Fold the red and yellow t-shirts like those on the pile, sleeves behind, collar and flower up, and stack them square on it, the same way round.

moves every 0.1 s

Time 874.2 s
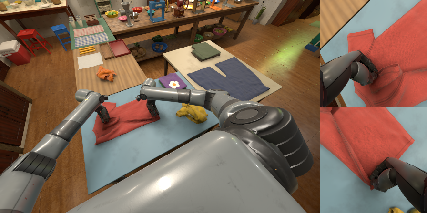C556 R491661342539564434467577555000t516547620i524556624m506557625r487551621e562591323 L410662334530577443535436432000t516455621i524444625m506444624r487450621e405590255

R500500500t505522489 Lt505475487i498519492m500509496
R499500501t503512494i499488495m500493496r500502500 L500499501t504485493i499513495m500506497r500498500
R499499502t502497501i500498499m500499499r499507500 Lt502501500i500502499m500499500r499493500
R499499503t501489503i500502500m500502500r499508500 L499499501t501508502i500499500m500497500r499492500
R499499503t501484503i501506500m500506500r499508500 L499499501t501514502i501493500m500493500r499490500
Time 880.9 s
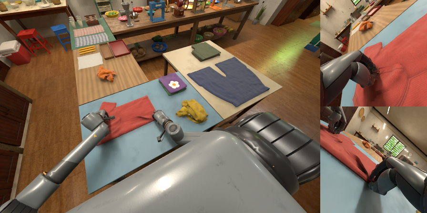C556 R494664336477591536451458577009t517535622i525561624m506562624r486560621e597598281 L409664334500600500546500411000t518457620i525442623m506439622r486440621e399600225

Rt503522491i499487495m500493497r500497500 Lt501487495r500502500
Rt502517493i499490496m500494498r500497500 Lt501489496r500502500
Rt502509497i499493498m500497500 Lt502492497i499509497m500502500r500502500
Rt503513495i499490497m500498500 Lt502488495i499512496m500504499r500502500
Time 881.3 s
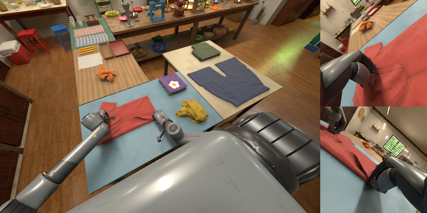C556 R494664336477591536451458577000t517545620i524557624m506555622r487556621e597598281 L409664334500600500546500411000t517456620i525441623m506441623r487443621e399600225

Rm500498500r500499500 Lr500502500
Rt503515493i499487495m500496499r500498500 Lt503482491i499515494m500506498
Rt503514494m500497499 Lt503480491i499516494m500506498
Rt504520490i499484493m500496498r500498500 Lt503480490i499517493r500501500
R500500501t504521489i499483493m500496498 Lt503479490m500507497r500501500
Li499518493r500502500
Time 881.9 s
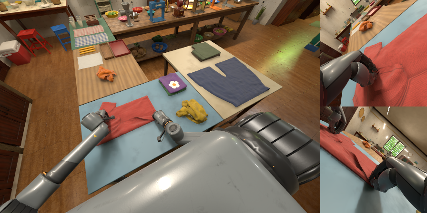C556 R494664336477591536451458577000t516547620i524557624m506553622r487553621e597598281 L409664334500600500546500411000t517455620i525441624m506442623r487445621e399600225

R500500500m500496498r500499500
Rt505520489m500495498 Lm500508497
Ri499483492 Lt504479489i498519492
hold
Ri499482493 Lt504478489r500501500
hold
R500498501499500499500 L501497499
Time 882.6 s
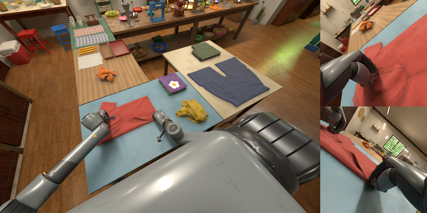C556 R494664336477591536451458577000t515547620i524556624m506553622r487552621e597598281 L409664334500600500546500411000t517455620i525442624m506442624r487447621e399600225

R500495501496500498500t505521489m500495498r500499500 L502493497m500509496
R500492501494500497500 L502491495
R500492501494500496500 L502490495
R500492502494500495500t505522489i499482492m500494498r500499500 L502489495
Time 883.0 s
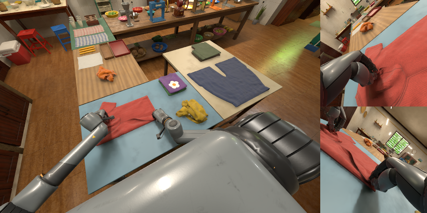C556 R494662336481594529450466579000t515548620i524556624m506553623r487551621e598597284 L410661332500600500546500411000t517455620i525441624m506442624r487447621e398599224

R500492502494500496500 L502489495
R500492502494500496500m500494497 L503489496
R500492501494500496500i498481491r500499500 L503489496
R500494500495500497500 L502492496
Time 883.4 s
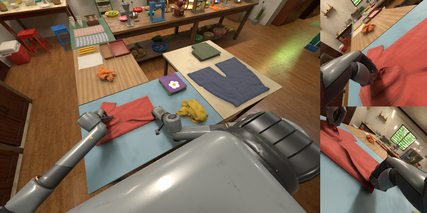C556 R494658337487597520448476582000t515548620i524556625m506553623r487551621e598594290 L411656330500600500546500411000t517455620i525441624m506442624r487447621e397598222

R500497500t505522488m500493497
hold
hold
R500500500
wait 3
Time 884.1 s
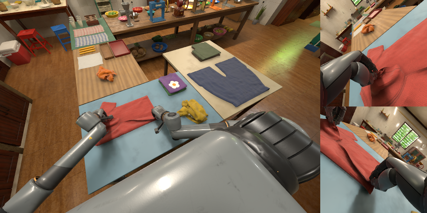C556 R494658337488598518448479582000t515548620i524556625m506552623r487550621e598594291 L411655330500600500546500411000t517455620i525441624m506442624r487447621e397598221

R501498499498500498500 L502494495499500499500
R502496499496500497500 L504487491
R502495499496500497500 L505485489498500499500
R502495499496500497500 L505485489
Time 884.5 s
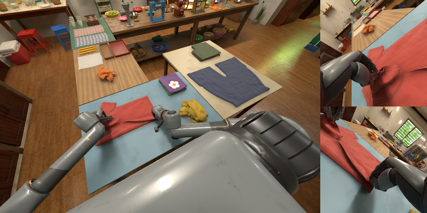C556 R495656336492599513447484583000t515548620i524556625m506552623r487550621e598592293 L413651327501600498545498411000t517455620i525441624m506442624r487447621e395597219

R503495499495500497500 L505485489498499499500e493493496
R503495499495500497500 L505486489497499499500
R502495499496500497500 L506486490497500499500
R502495499495500497500 L505485490498501499500
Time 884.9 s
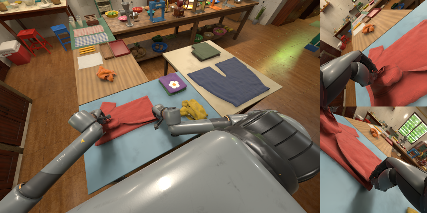C556 R496654336496600506446492584000t516548620i524556625m506553624r487550621e599590296 L416644322503600495546494412000t517455620i525442624m506442624r487447621e393594217

R502496499495500497500 L505485489498500499500
R502496499496500497500 L506486489498500499500
R502497498496500497500 L507489487498500499500
R502498498496500498500 L508492484498500499500
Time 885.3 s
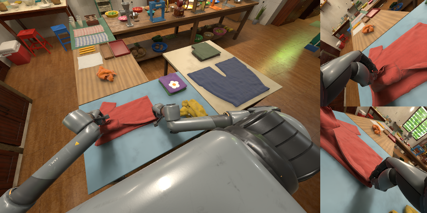C556 R497652335500600499446501584000t516549620i524556625m506553624r487550621e598588299 L418638316504600492546491412000t517455620i525442624m506442624r487447621e391592214

R503499498497500498500 L508494483
R503499497497500498500 L508494483499500499500
R502499497497500498500 L508493483498500499500
R502499498497500498500 L509493484
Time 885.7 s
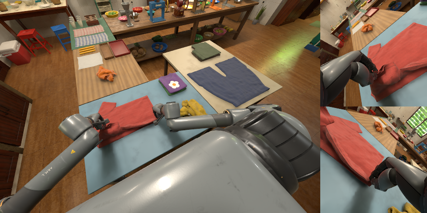C556 R498652334503600495446506584000t516549620i524556625m506553624r487550621e598587300 L422635309505599490546489412000t517455620i525442624m506442624r487447621e391591210

R502499498497500498500 L509494484
R502499498497500498500 L509494483498500500500
R503499498497500498500 L508494483498500499500
R503499498497500498500 L508494485e497494492
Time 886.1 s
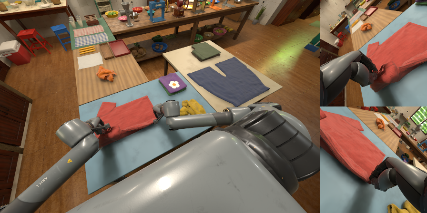C556 R499652333506599490446511584000t516549620i524556625m506553624r487550621e598586301 L426633302506599489546487412000t517455620i525442624m506442624r487447621e391590205

L505496490e498495496
L501499497499500500500
L500500500
hold
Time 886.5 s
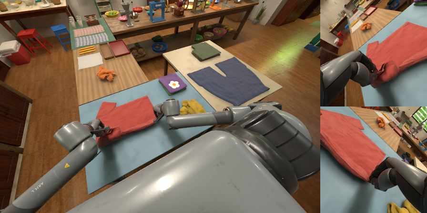C556 R500652332507599488447514583000t516549620i524556625m506553624r487550621e598585302 L427632299506599488546486412000t517455620i525442624m506442624r487447621e390589204

L500500500
hold
hold
hold
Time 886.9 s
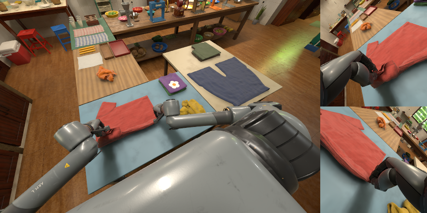C556 R500652332507599488447514583000t516549620i524556625m506553624r487550621e598585302 L427632299506599488546486412000t517455620i525442624m506442624r487447621e390589204

hold
hold
R498501505496501497500 L496503507497500498500
R495502510493501495500 L492506515494500497500
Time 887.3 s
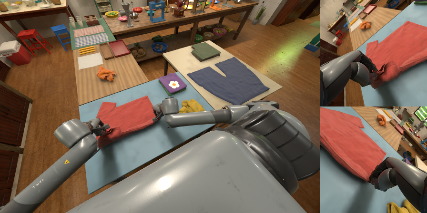C556 R499652334510598485448518583000t516549620i524556625m506553624r487550621e597586304 L426632301508598485545483413000t517455620i525442624m506442624r487447621e390590206

R494502512491501495500 L491507519493500496500
R494502512491501495500 L491507519493500496500
R495501511492501495500e484500517 L491506517493500497500
R496501510492501494500e483499517 L492506516493500497500
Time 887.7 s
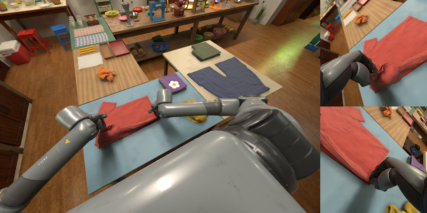C556 R497653338517594472451533581000t515549620i524556625m506553624r487550621e590586310 L422635308514596474544470415000t517455620i525442624m506442624r487447621e390591215

R495502510491501494500 L492506517493500496500
R495503511491502495500 L491507517493500496500
R496504510492502496500 L492510514494500497500
R497504507493501496500 L494512512495500498500
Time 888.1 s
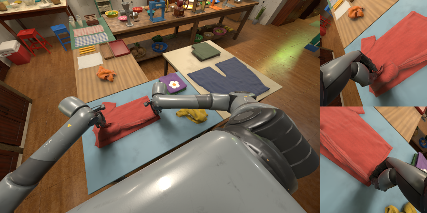C556 R496654342523588459456547576000t515549620i524556625m506553624r487550621e583587315 L419639315519591464542459419000t517456620i525442624m506442624r487447621e391591224

R497504505494501496500 L495513510495500498500
R497505505494501497500 L495513509495500497500
R497505506494501497500 L495514510495500497500
R497505506494501496500 L495514511495500498500
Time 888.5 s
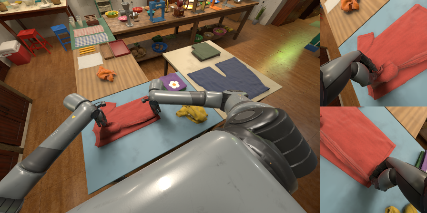C556 R494656344527582450460557572000t515549620i524556625m506553624r487550621e577588319 L417645319523587456540451423000t517456620i525442624m506442624r487447621e393592231

R498505506493501496500 L495513511496500498500
R498506505493501496500 L494513510496500498500
R497505505494501496500 L495513510495500497500
R497505505494501497500 L495513510495500497500
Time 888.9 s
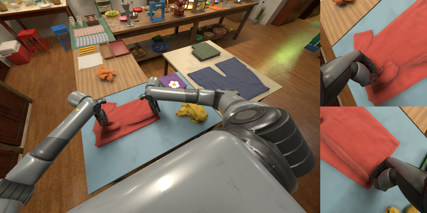C556 R493658346531575442465566566000t515549620i524556625m506553624r487550621e570589321 L415651324526582450538443427000t517456620i525442624m506443624r487447621e396592239

R498506506494501497500 L495514510495500498500
R498505505494501497500 L495512509495500498500
R499503503 L497507506
R499500501499500499500
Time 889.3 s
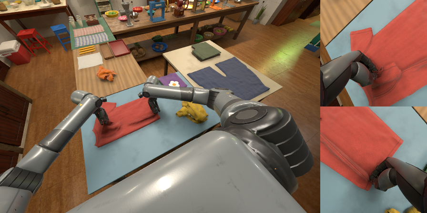C556 R493660347533570436468572562000t515549620i524556625m506553624r487550621e565590323 L413655326529579445536438430000t517456620i525442624m506443624r487447621e399591245

R500499500
hold
hold
R500502500498500499500 L499504501497500499500
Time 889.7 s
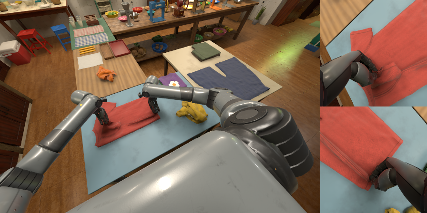C556 R493660348533569436468572561000t515549620i524556625m506553624r487550621e564590323 L413655327528579445536438430000t517456620i525442624m506443624r487447621e399592245

R500503500496500498500 L499508502495500497500
R499503501496500498500 L499508503494500497500
R499503501496500498500 L499508502494500497500
R500503501496500497500 L499508502494500497500
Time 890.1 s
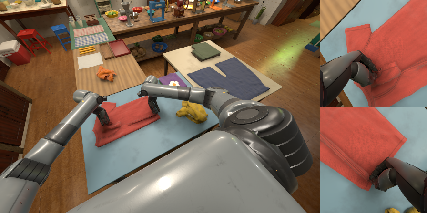C556 R492661348535564432471577557000t515549620i524556625m506553624r487550621e561590324 L413659327532572438533430437000t517456620i524442624m506443623r487447621e402591251

R500503500495500497500 L499509502494501497500
R500503500495500498500 L499508503494501497500
R499503501496500498500 L499507502495500497500
L499504501497500499500
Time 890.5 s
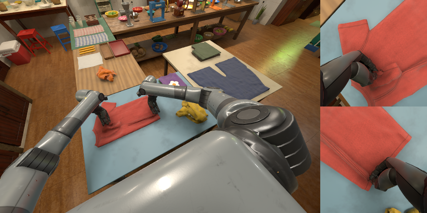C556 R492662348538558428473582551000t515549620i524556625m506553624r487550621e556590324 L412662328535564432529424443000t517456620i524442624m506443623r487447621e407589258

L500501500
R501500499
hold
hold
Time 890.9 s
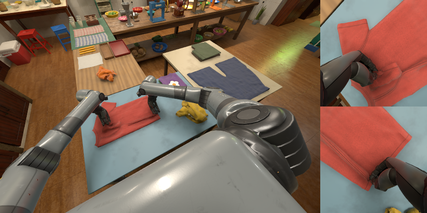C556 R492662348538558428473582551000t515549620i524556625m506553624r487550621e556590325 L412662328535564432529424443000t517456620i524442624m506443623r487447621e407589259

hold
R500500501t505518490i499482492m500494496 Lt503483493i499515495m500506498
Rt503506497i499490496m500498498r500503500 L499500501t503487494i499513495m500505498
R499499501t502490502i500500499m500504500r499507500 L499499501t502492497i499510497m500503499r500498500
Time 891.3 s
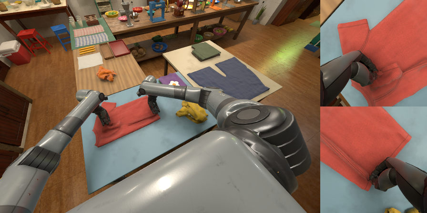C556 R492662348538558428473582551000t515549620i524556625m506554623r487551621e556590325 L412662328535565432530424443000t517456621i524442625m506443624r487447621e407589259

R499499501t501487504i500502500m500504501r499508500 Lt501502501i500503499m500499500r500495500
R499499501t502481504i501506500m500508501r499508500 L500499501t500512503i500496500m500495501r499492500
Rt502485503i500504500 Lt500511503i500497500m500497501
R500499501t501489501i501508500m500510501r499506500 L500499501t500515502i501492500m500493501r499492500
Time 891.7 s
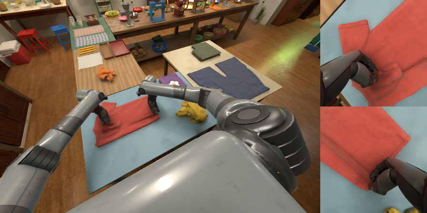C556 R492662348538558428473582551014t517530624i525561624m506561624r486560621e555590325 L412662329535564432530424443010t517466624i525440625m506440624r486440621e408589260

R499498502t500498500i500503500m500506501r500503500 L499499502t500505500i500497500m500498500r500497500
R497496506502500501500t499499500i500503500m500508501r500505500 L497497506503500501500t500505500i500495500m500493500r500495500
R495495510505500503500i500502500m500507500r500504500 L495494509506500503500t500501500i500499500m500496500r500498500
R494494512507500504500t500498500m500506500 L494493510507500504500t500503500i500497500m500495500r500496500
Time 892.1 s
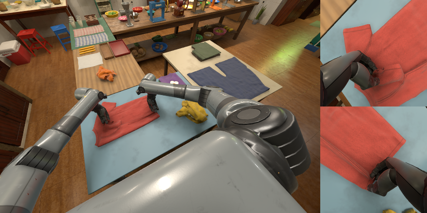C556 R490660352536562431471578555023t517528624i525566624m506569625r486566621e556589325 L410660332533569436532428438021t517472624i525435625m506434624r486435621e407588259

R494493511507500503500t500498500i500502500m500505500r500503500 L494493511507499503500i500498500m500498500
R494493511506500503500t500498500m500499500 L495493511507500503500t500503500i500497500
R494494511506500504500t500497500i500502500m500498500r500503500 L495493511507500504500i500497500m500499500r500498500
R495494511507500504500i500502500 L495493510507500504500t500502500m500499500
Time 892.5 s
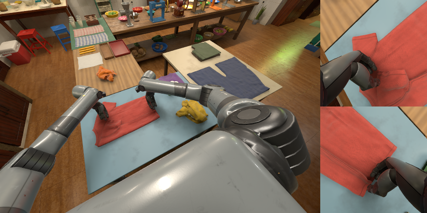C556 R488658357532571437467571563027t517526624i525568624m506569625r485569621e557588326 L408657337529577444536437431026t517475624i525432625m506432624r486432621e405588258

R495494510506500503500 L495493510507500503500m500499500
R496496506504500502500 L497496506
hold
L500500500
hold
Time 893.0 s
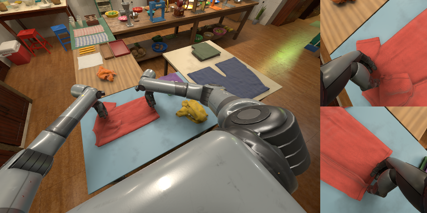C556 R486657359531575441465567566028t517524624i526569624m506569625r485570621e557588326 L407656339527581448537441428028t517475624i526431625m506431624r485431621e404588257

R500500501t500501500r500499500 L500499501501500501500
R498499506504500502500 L497499506504500502500
R494499511509500504500i500499500m500499500 L494499512508500504500t500499500
R494499513511500505500 L492499515509500505500i500501500e497498499
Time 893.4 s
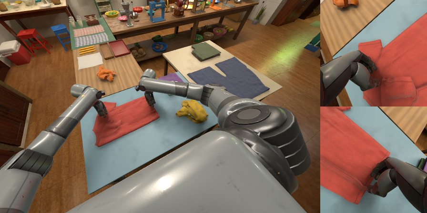C556 R485657362528579446464561570027t517525624i526569624m506569625r485569621e558588326 L405656342524585453539447425028t517475624i526431625m506431624r485431621e404588257

R493498513510500506500 L492500515509500505500i500499500r500501500e497498499
R493498514510500506500e506498500 L492499515510500505500i500501500m500501500
R493499513511500505500t500501500i500501500r500499500 L493499515510500504500i500499500m500499500
R493499513511500505500i500499500m500499500 L493500515509500504500t500496499i500502500m500501500
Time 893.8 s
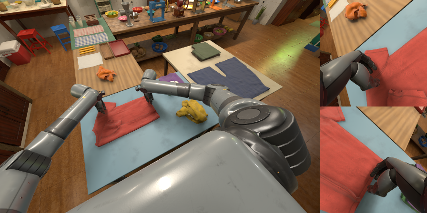C556 R481656369521589459459546579026t517525624i525568624m506568625r486568621e560587326 L401655350518592465542461418027t517474624i525431625m506432624r486432621e403587256

R494499513510500506500r500499500 L493500515509500505500t500499500m500501500r500501500
R494499513510500506500t500504499i500498500 L493499515510500505500t501496499
R493499514510500505500t500501500m500499500r500499500 L493500515510500505500t500500501i500501500m500502500r500501500
R493499513510500505500 L493500515509500505500t500497500i500502500m500501500
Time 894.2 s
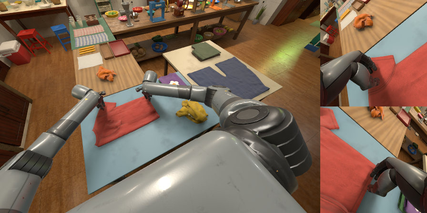C556 R478656376514596474456530585022t517528623i525567624m506567624r486567621e562588325 L398656357511597479544476414022t517471623i525433625m506433624r486433621e403588256

R493499513511500506500i500501500r500499500 L493500515509500504500t500501500i500501500m500501500r500501500
R494500513511500506500i500499500 L493499515510500504500t500501500
R494500513510500505500 L493500514509500505500
R494503511508500504500i500499500 L493503513507500504500
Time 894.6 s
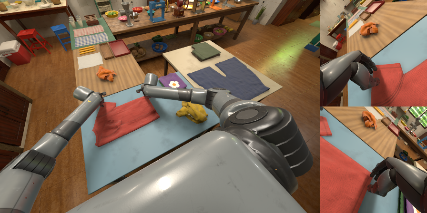C556 R475656382506599489454512588023t517527624i525566624m506567624r486567621e563590323 L394656364504600492545491411022t517472623i525434625m506434624r486434621e405589257

R495506510505500503500 L494507513504500502500
R496508510504501502500 L494508512503499501500
R496508510504501502500 L495508512503500501500
R496507509504500502500 L495508511503500502500
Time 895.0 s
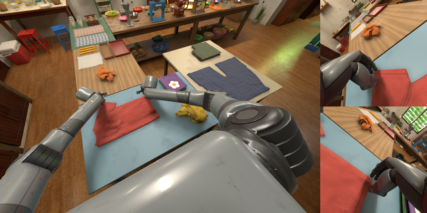C556 R473659387502600496454504589023t517527624i525566624m506567624r486566621e560592322 L391659369502600497546497411022t517472623i525434625m506434624r486434621e409589261

R496507508504500502500 L496507511503500502500
R497506505503500502500 L497507506
R499506502 L499506502
R500505500 L500506500
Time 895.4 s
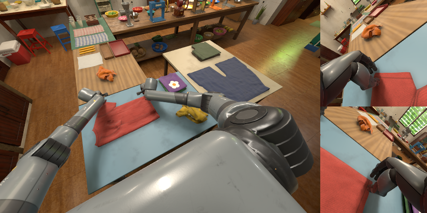C556 R471662389500600500454500589023t517527624i525566624m506567624r486566621e558594321 L390662373500600500546500411022t517472623i525434625m506434624r486434621e414588265

R500505499 L500505500
R500505500 L500505500
R500506500 L500505500
R500506500 L500506499
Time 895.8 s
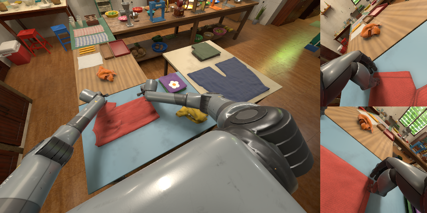C556 R471665389500600500454500589023t517527624i525566624m506567624r486566621e557595321 L390664373500600500546500411022t517472623i525434625m506434624r486434621e416588266

R500505500 L500505499
L500504499
R500501500
L500504500
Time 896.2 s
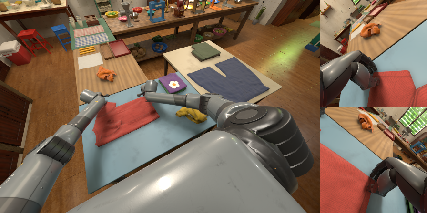C556 R471666389499600500454499589022t517527624i525566624m506567624r486566621e557595321 L390665373500600500546500411022t517472623i525434625m506434624r486434621e416588267

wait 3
R500502501
hold
hold
Rt500502499m500499500r500499500 Li500501500m500501500r500501500
Rt500504499i500499500r500495500 Lt501498500r500505500
Rt500501500i500501500r500497500 Lt500501500i500500501r500503500
